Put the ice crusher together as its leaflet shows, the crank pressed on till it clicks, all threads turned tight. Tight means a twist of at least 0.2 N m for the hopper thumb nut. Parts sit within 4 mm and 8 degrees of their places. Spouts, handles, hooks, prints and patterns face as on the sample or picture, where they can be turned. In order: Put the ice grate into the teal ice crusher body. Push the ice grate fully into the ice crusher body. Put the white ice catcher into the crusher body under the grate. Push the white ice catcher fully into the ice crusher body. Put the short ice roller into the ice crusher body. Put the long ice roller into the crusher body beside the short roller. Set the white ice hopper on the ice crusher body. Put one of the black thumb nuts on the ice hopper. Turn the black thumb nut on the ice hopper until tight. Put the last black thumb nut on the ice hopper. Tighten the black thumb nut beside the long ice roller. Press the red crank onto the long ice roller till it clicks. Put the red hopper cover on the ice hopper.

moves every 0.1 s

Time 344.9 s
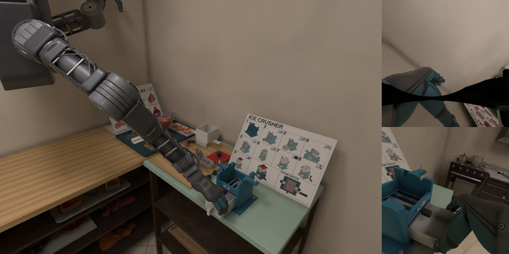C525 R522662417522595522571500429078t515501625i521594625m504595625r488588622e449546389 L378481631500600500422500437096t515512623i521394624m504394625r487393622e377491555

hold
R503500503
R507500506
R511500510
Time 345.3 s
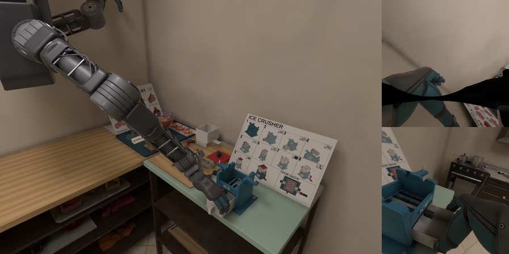C525 R524662419522595522571500429078t515501625i521594625m504595625r488588622e449546391 L378481631500600500422500437096t515512623i521394624m504394625r487393622e377491555

R512500512
R513500514
R513500514
R512500512
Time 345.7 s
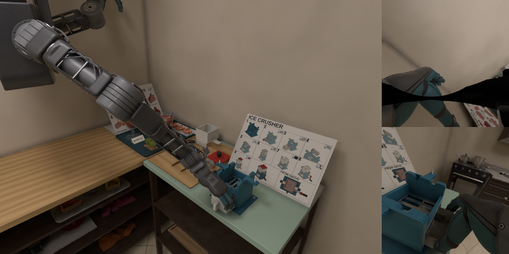C525 R529662424522595522571500429078t515501625i521594625m504595625r488588622e450549396 L378481631500600500422500437096t515512623i521394624m504394625r487393622e377491555

R508500508
R504500504
hold
hold
R500500500
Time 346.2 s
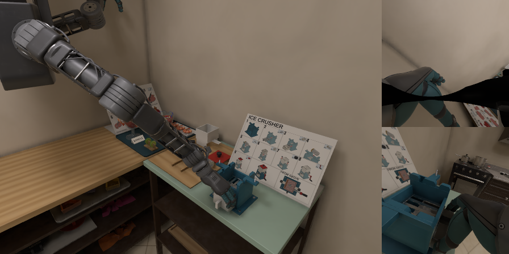C525 R531662426522595522571500429078t515501625i521594625m504595625r488588622e451550398 L378481631500600500422500437096t515512623i521394624m504394625r487393622e377491555

Rt501523500i499485501m501492500
Rt500508500i500495500m500497500
Rt500499500i500501500m500501500r500501500
Rt500497500i500503500m500503500r500504500
Rt500496500i500505500m500505500r500506500
Rt500488498i500510499m500511500r500516500
Rt500490498m500509500r500514500
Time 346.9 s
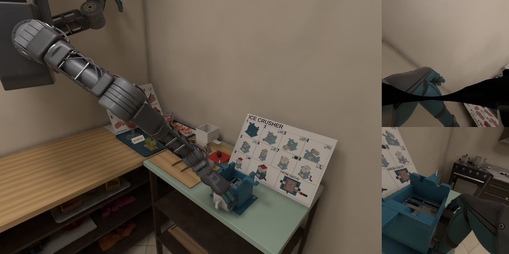C525 R531662426522595522571500429092t515495624i521601625m504601626r487596622e451550398 L378481631500600500422500437096t515512623i521394624m504394625r487393622e377491555

Rt500493499m500505500
Rr500504499
hold
hold
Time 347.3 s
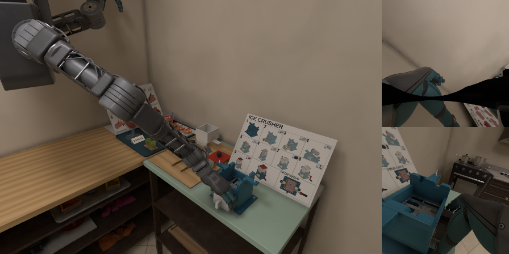C525 R531662426522595522571500429096t515488623i521606624m504606625r487607621e451550398 L378481631500600500422500437096t515512623i521394624m504394625r487393622e377491555

hold
R499500499
R495501496
R490502491501499500500
R483503484e497492485
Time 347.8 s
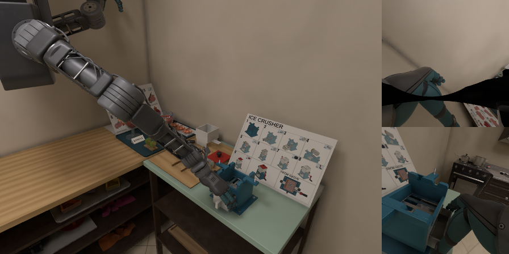C525 R529662424522595522571500430096t515488623i521606624m504606625r487607621e450550396 L378481631500600500422500437096t515512623i521394624m504394625r487393622e377491555

R478503480e496490482
R473504487500499500500e495491483
R469505496
R469505506
